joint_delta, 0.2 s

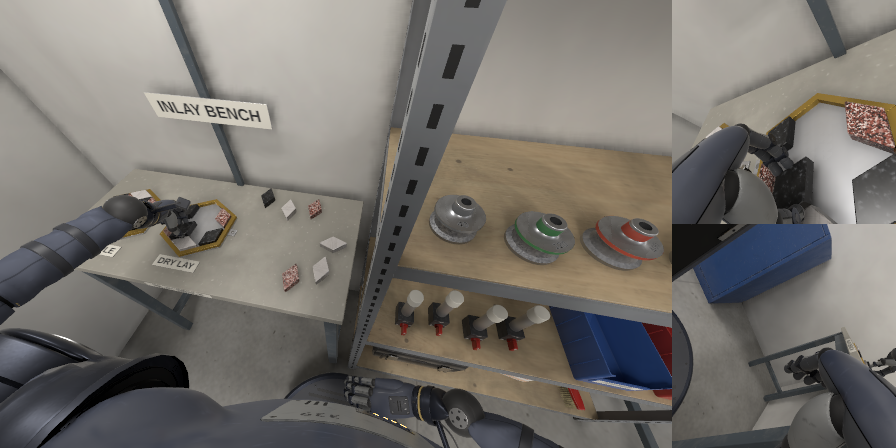R joints -7 49 -62 113 -109 23 82, 189 -60 708, 34 34 -88, -38 90 20, 96, tips 15 -12 123, 21 106 124, 4 106 125, -13 107 122, -28 104 102. L joints -15 70 1 98 39 -51 50, 466 558 863, 2 1 -100, -87 -50 -2, 37, tips 14 -20 124, 24 -73 125, 6 -73 125, -10 -43 56, -22 -42 51. Torso joints 736. Base. Camera 124 15 1441, 61 12 -79, 20 -98 0

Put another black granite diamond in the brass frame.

Ri500500500r500500500 L501499499499499501500486t500499500i500500500m500500500r500500500l501501501 B500500500
